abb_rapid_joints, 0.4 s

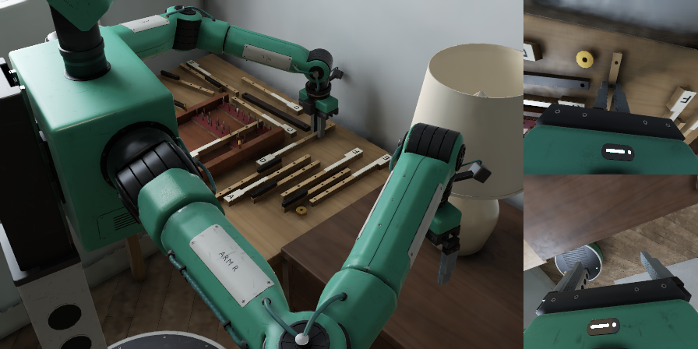R joints 19 88 -6 120 -85 102 -149, 416 -479 1058, 0 0 -100, 0 -100 0, 110. L joints 75 33 -94 73 -99 75 -129, 688 235 798, 0 0 -100, 17 -99 -1, 12. Torso joints 638. Base. Camera -146 -1037 1824, 36 71 -61, 87 -49 -5
T_ROB_R: MoveAbsJ [18.9,88.4,-6.4,120.5,-84.9,101.5,-148.7], vmax, fine, tool0;
T_ROB_R: g_MoveTo 110.0;
T_ROB_L: MoveAbsJ [74.9,33.4,-93.6,72.7,-99.1,75.0,-129.2], vmax, fine, tool0;
T_ROB_L: g_MoveTo 12.1;
Set_torso [638.5];
Set_base [0.0,0.0,0.0];

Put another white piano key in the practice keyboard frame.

T_ROB_R: MoveAbsJ [18.8,88.6,-6.4,120.5,-84.8,101.3,-148.7], vmax, fine, tool0;
T_ROB_L: MoveAbsJ [75.4,33.7,-93.4,73.3,-98.8,75.7,-129.0], vmax, fine, tool0;
T_ROB_L: g_MoveTo 0.3;
